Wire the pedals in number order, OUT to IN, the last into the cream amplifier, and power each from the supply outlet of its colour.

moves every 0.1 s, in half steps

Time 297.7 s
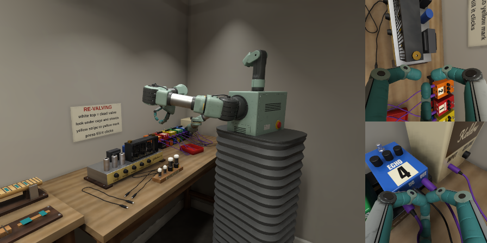C510 R516599692478556580590544494000t500494629i508503634m491503634e586534617 L463553557442582502418442504019t500518632i516491632m485491632e464507494

R471484502t500510492
Ri475487477
hold
Rt500510493
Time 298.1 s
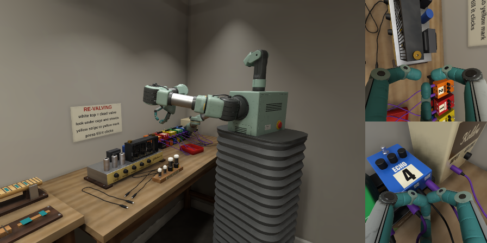C510 R514598691479556580590544494000t500495629i508504634m491504634e583536614 L463553557442582503419442504019t500518632i516491632m485491632e464508494

hold
Rm525486477
Rt500509492i475485476
hold
Rt500509492
R488494504
R491496502
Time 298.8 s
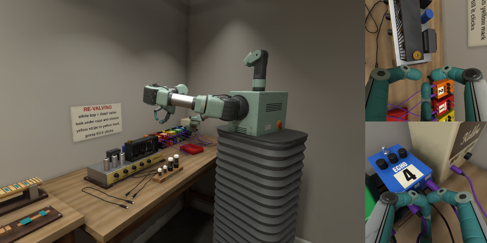C510 R514598691479556580590544494000t500496629i508505634m491505634e583536614 L463553557442582502418442504019t500518632i516491632m485491632e464508494

R496496501
R500498497m525486476
R504498495
R505498494
